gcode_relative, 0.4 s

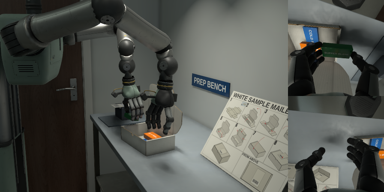R 562 -228 1034, -12 -6 -99, -46 89 0, 59, tips 0 -39 145, 23 38 147, 0 38 147, -23 38 146. L 460 79 1003, 9 5 -99, -47 88 0, 75, tips 0 49 145, 23 -44 147, 0 -44 147, -23 -40 147. Base. Camera 450 -1324 1391, 5 98 -21, 100 -5 0

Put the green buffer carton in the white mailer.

T1 G91 G1 X-0.2 Y-0.7 Z0.0 A0.0 B0.0 C0.0 S59.7
T2 G91 G1 X34.6 Y-87.6 Z-4.8 A-1.0 B1.2 C-0.4 S60.3
